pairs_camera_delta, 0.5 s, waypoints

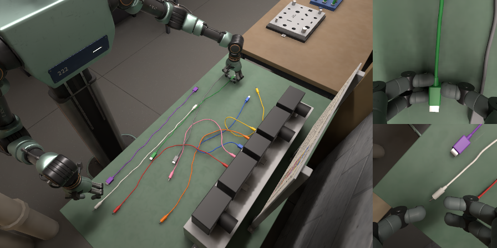R -359 268 878, 1 57 82, 98 -16 9, 21, tips 0 -20 130, 12 18 130, -12 19 131. L 254 -248 1332, 7 58 81, -74 -52 43, 7, tips 0 14 128, 12 -8 130, -12 -12 130. Base. Camera 954, -2 -57 -82

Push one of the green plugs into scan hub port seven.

R: position x=+0 y=+0 z=+0 rotation rx=-0.1 ry=+0.0 rz=+0.0 thumb thumb_x=+0 thumb_y=+0 thumb_z=+0 index index_x=+0 index_y=+0 index_z=+0 middle middle_x=+0 middle_y=+0 middle_z=+0 | L: position x=-24 y=+33 z=-75 rotation rx=+0.4 ry=+8.4 rz=+12.4 grip=-7 thumb thumb_x=+0 thumb_y=-16 thumb_z=-10 index index_x=+0 index_y=+14 index_z=-8 middle middle_x=+0 middle_y=+14 middle_z=-8 | base forward=+0 left=+0 turn_left=+0.0
